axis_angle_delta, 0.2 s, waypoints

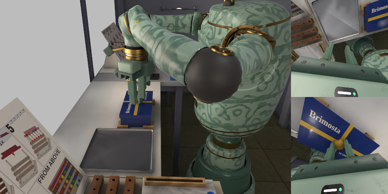R 402 -12 932, 1 0 -100, 69 -72 0, 29. L 380 258 1071, 1 -1 -100, -51 -86 0, 36. Base. Camera 332 873 1367, 4 -90 -43, -100 -3 -1

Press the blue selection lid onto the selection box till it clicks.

right position: 0.0 -0.1 -1.1; rotation: -0.78 0.36 -0.50 0.2; gripper: 0.0
left position: 0.1 0.0 0.0
base: 0.0 0.0 0.0
